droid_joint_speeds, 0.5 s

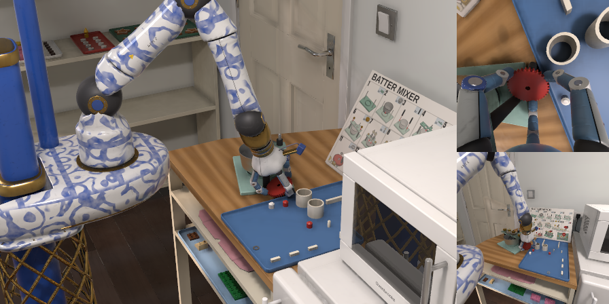R joints 20 40 -13 124 94 27 28, 481 -161 836, 41 13 -90, -74 -53 -41, 62, tips 0 -43 146, 25 14 146, -39 23 146. Torso joints 564. Base. Camera -266 -1564 1753, 35 82 -45, 91 -41 -4

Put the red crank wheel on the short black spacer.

[-0.04, -0.06, -0.09, -0.15, -0.43, 0.06, 0.45, 0.67, 0.000, 0.000, 0.000, 0.000, 0.003, 0.002, -0.002, -0.002, -0.001, 0.000, 0.000, 0.000, 0.000]
